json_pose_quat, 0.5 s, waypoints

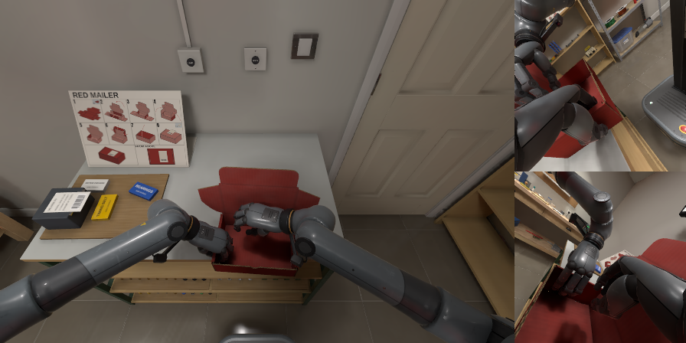R 422 35 909, 15 44 -88, 31 83 47, 15, tips 17 32 124, 25 63 124, 6 63 124, -14 64 121. L 373 120 833, 0 0 -100, 7 100 0, 5, tips 16 -37 123, 25 -58 124, 6 -59 123, -14 -59 120. Base. Head 0 50. Camera 125 -1 1517, 65 0 -76, 0 -100 0
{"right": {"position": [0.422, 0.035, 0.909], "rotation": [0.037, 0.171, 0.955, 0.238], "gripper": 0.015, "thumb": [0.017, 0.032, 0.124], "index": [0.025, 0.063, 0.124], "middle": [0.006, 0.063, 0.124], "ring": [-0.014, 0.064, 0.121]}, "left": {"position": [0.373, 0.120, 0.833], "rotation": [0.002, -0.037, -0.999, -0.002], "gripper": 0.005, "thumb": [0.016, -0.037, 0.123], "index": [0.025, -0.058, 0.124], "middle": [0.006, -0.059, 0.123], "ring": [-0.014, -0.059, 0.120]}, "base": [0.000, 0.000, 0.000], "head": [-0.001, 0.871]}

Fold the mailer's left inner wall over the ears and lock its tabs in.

{"right": {"position": [0.439, 0.094, 0.880], "rotation": [0.040, 0.145, 0.944, 0.295], "thumb": [0.017, 0.031, 0.124], "index": [0.025, 0.063, 0.125], "middle": [0.006, 0.063, 0.125], "ring": [-0.015, 0.064, 0.121]}, "left": {"position": [0.374, 0.120, 0.830], "rotation": [0.003, -0.037, -0.999, -0.002], "gripper": 0.000, "thumb": [0.017, -0.047, 0.119], "index": [0.025, -0.052, 0.121], "middle": [0.006, -0.056, 0.122], "ring": [-0.014, -0.057, 0.119]}, "head": [-0.003, 0.870]}
